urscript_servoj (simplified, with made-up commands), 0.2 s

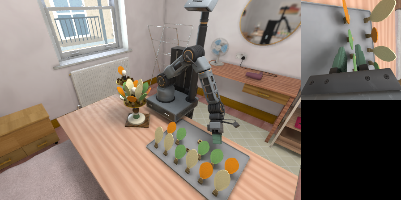R joints -84 36 112 -97 30 73, 209 507 932, 55 46 -70, 79 -1 61, 22. Torso joints 533. Base. Camera 859 657 1573, -58 -61 -54, -72 70 -1
servoj([-1.4610, 0.6286, 1.9496, -1.6962, 0.5210, 1.2733])
rq_move(195)
set_torso([0.533])
set_base([0.000, 0.000, 0.0000])

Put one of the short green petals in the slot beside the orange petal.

servoj([-1.4495, 0.6644, 1.9183, -1.7193, 0.5163, 1.2793])
set_base([0.000, 0.000, -0.0004])
